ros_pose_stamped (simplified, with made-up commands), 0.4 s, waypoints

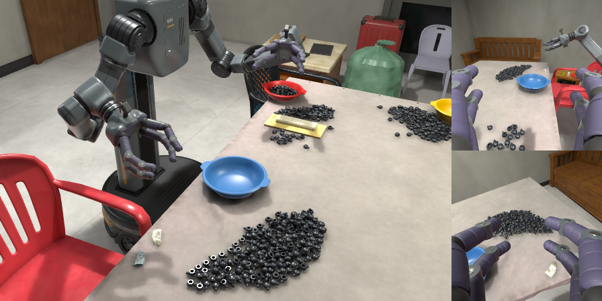R 481 -662 236, 88 -17 -44, -28 -94 -19, 69, tips 22 -50 176, 22 39 176, -22 39 176, -22 -39 176. L 548 33 280, 16 -98 -7, -99 -16 -2, 151, tips 22 88 176, 22 -88 176, -22 -88 176, -22 88 176. Camera 1008 -1407 846, -35 76 -54, 90 43 2
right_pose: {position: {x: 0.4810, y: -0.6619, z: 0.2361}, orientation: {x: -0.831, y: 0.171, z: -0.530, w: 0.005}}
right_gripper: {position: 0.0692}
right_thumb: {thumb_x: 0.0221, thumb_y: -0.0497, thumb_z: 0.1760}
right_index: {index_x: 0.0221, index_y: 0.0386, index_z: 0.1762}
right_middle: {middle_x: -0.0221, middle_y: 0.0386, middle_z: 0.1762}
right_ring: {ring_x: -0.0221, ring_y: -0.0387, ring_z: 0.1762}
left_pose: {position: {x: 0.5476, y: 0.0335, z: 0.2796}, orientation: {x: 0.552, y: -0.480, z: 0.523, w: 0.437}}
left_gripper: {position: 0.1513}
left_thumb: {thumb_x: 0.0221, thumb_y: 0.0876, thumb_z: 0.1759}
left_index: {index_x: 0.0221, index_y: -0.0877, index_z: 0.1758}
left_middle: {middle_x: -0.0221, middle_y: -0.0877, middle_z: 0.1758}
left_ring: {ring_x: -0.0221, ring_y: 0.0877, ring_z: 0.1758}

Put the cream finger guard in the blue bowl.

right_pose: {position: {x: 0.4743, y: -0.6984, z: 0.1415}, orientation: {x: -0.848, y: 0.219, z: -0.476, w: -0.086}}
right_gripper: {position: 0.0493}
right_thumb: {thumb_x: 0.0221, thumb_y: -0.0394, thumb_z: 0.1751}
right_index: {index_x: 0.0221, index_y: 0.0285, index_z: 0.1742}
right_middle: {middle_x: -0.0221, middle_y: 0.0285, middle_z: 0.1742}
right_ring: {ring_x: -0.0221, ring_y: -0.0285, ring_z: 0.1742}
left_pose: {position: {x: 0.5478, y: 0.0335, z: 0.2797}, orientation: {x: 0.552, y: -0.479, z: 0.523, w: 0.437}}
